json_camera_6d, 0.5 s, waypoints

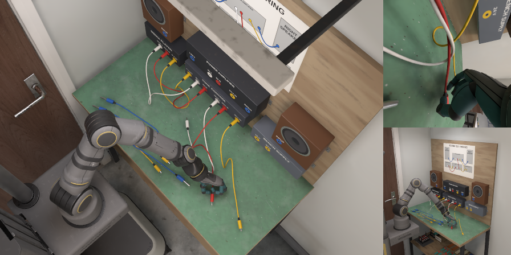R 74 235 1619, -3 78 63, 100 5 -2, 9, tips 15 24 91, 15 55 91, 5 37 63. Base. Camera 1593, 0 -39 -92
{"arm": {"position": [0.074, 0.235, 1.619], "rotation": [0.053, -0.629, 0.776, 0.998, 0.054, -0.024], "gripper": 0.009, "thumb": [0.015, 0.024, 0.091], "index": [0.015, 0.055, 0.091], "middle": [0.005, 0.037, 0.063]}, "base": [0.000, 0.000, 0.000]}

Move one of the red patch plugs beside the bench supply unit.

{"arm": {"position": [0.074, 0.232, 1.618], "rotation": [0.053, -0.629, 0.776, 0.998, 0.054, -0.024], "gripper": 0.001, "thumb": [0.015, 0.029, 0.091], "index": [0.016, 0.048, 0.092], "middle": [0.005, 0.037, 0.062]}, "base": [0.000, 0.000, 0.000]}
